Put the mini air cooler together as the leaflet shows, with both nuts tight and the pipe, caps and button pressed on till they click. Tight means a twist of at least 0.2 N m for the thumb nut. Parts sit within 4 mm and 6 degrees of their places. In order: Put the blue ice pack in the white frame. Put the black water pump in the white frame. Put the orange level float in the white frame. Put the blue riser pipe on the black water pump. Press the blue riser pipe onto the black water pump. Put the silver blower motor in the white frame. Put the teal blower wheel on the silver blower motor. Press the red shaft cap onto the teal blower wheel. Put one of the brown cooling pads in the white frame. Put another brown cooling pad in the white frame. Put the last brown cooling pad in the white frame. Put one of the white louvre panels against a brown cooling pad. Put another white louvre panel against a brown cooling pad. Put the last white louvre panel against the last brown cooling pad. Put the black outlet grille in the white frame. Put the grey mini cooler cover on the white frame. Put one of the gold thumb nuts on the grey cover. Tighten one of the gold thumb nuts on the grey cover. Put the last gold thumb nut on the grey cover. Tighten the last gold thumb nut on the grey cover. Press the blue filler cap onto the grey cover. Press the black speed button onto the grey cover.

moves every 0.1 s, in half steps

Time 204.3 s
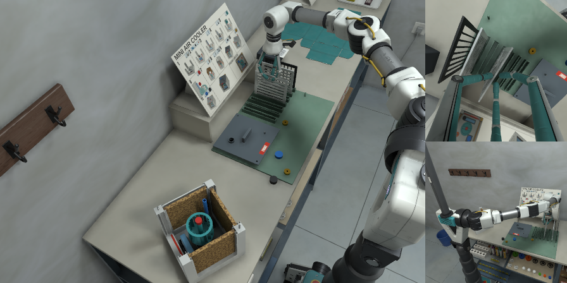C551 R550765552500600500449500414016t500485700i513507700m487507700e614674490

Rt500505500i495497500m505497500
Rt500505499
Rt500505499
Rt500507498i498499499
Rt500508498i497498499m502498500
Rt500508498i497496498m503497499
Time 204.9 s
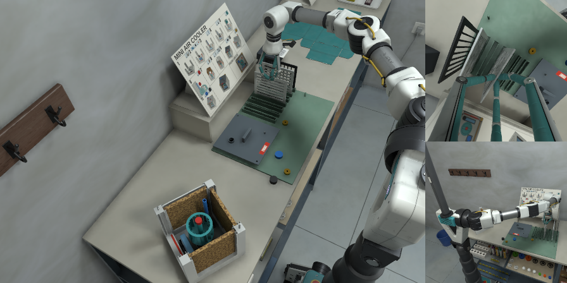C551 R550765552500600500449500414005t500493700i508506700m492506700e614674490

Rt500508497i496494497m503495498
Ri497493498m504493498
Ri497491498m504492497
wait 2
R502472495
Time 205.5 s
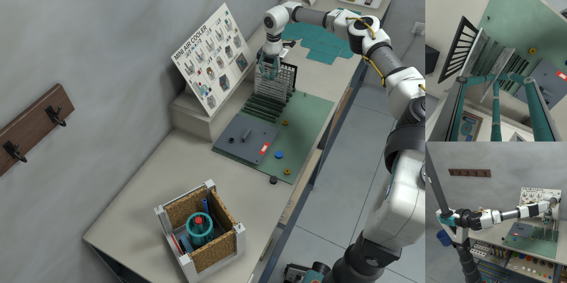C551 R550765552500600500449500414004t500492700i508504700m493504699e614674490

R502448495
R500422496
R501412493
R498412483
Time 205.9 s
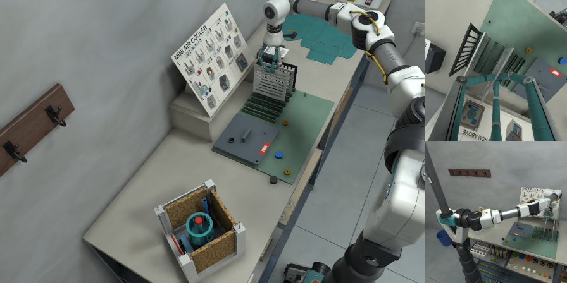C551 R550753552500600500449500414003t500492700i507504699m493504699e616669490

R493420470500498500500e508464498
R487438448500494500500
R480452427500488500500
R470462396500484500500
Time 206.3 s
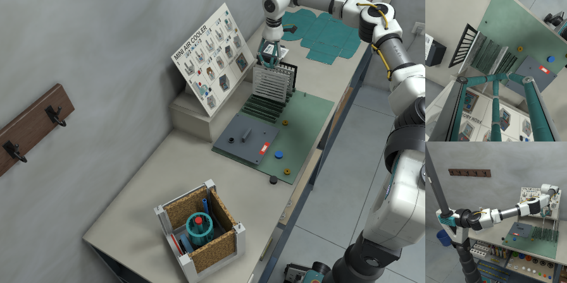C551 R547742543500600500453500412000t500494699i507501699m494502698e620663490

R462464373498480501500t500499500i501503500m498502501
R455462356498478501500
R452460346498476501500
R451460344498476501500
